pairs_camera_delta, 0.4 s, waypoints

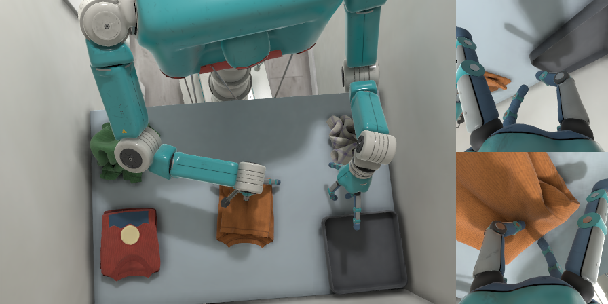R 53 91 1111, -1 13 99, 1 -99 13, 34, tips 0 -24 123, 96 0 108, 0 23 123, -96 0 109. L 307 119 993, -11 61 79, 98 -6 18, 22, tips 0 17 123, 96 0 109, 0 -18 123, -96 0 109. Base. Camera 1932, 0 -13 -99

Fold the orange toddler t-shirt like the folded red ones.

R: position x=+0 y=+0 z=+4 grip=+1 thumb thumb_x=+0 thumb_y=+0 thumb_z=+0 index index_x=-1 index_y=+0 index_z=+1 middle middle_x=+0 middle_y=+1 middle_z=+0 ring ring_x=+0 ring_y=+0 ring_z=+0 | L: position x=+0 y=+0 z=+0 index index_x=-1 index_y=+0 index_z=+1 middle middle_x=+0 middle_y=+0 middle_z=+0 ring ring_x=+0 ring_y=+0 ring_z=+0
